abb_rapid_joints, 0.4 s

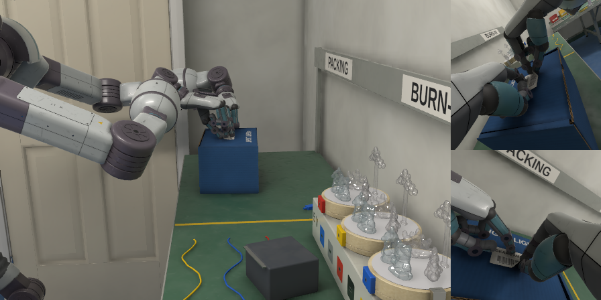R joints 89 0 -74 95 3 -106 89, 741 237 173, 35 1 -94, 89 -31 33, 0, tips 23 52 152, 26 66 155, 9 56 78. L joints 74 53 -38 79 113 -73 -67, 774 345 138, 9 -31 -95, -24 92 -32, 0, tips 44 -96 117, 41 -138 149, 7 -50 81. Torso joints 443. Base. Camera 699 -1382 538, 3 97 -25, 100 -4 -2
T_ROB_R: MoveAbsJ [89.3,-0.1,-74.3,94.6,3.4,-106.2,89.4], vmax, fine, tool0;
T_ROB_R: g_MoveTo 0.0;
T_ROB_R: Set_thumb [22.5,51.7,151.7];
T_ROB_R: Set_index [25.9,66.1,155.0];
T_ROB_R: Set_middle [8.7,56.2,78.3];
T_ROB_L: MoveAbsJ [73.6,53.5,-37.7,78.8,113.0,-73.5,-66.9], vmax, fine, tool0;
T_ROB_L: g_MoveTo 0.0;
T_ROB_L: Set_thumb [44.5,-96.1,117.0];
T_ROB_L: Set_index [40.6,-138.4,148.7];
T_ROB_L: Set_middle [7.4,-49.8,80.5];
Set_torso [443.1];
Set_base [0.0,0.0,0.0];

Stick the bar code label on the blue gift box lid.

T_ROB_R: MoveAbsJ [89.3,-0.1,-74.6,94.4,3.3,-106.0,89.4], vmax, fine, tool0;
T_ROB_R: Set_thumb [25.0,59.8,149.1];
T_ROB_R: Set_index [27.9,50.5,148.9];
T_ROB_R: Set_middle [8.7,56.2,78.2];
T_ROB_L: MoveAbsJ [73.5,53.3,-37.9,78.6,112.7,-73.5,-67.1], vmax, fine, tool0;
T_ROB_L: Set_thumb [44.5,-96.0,117.0];
T_ROB_L: Set_index [40.2,-133.6,150.3];
T_ROB_L: Set_middle [7.4,-49.8,80.4];
Set_base [-0.2,-0.1,0.0];
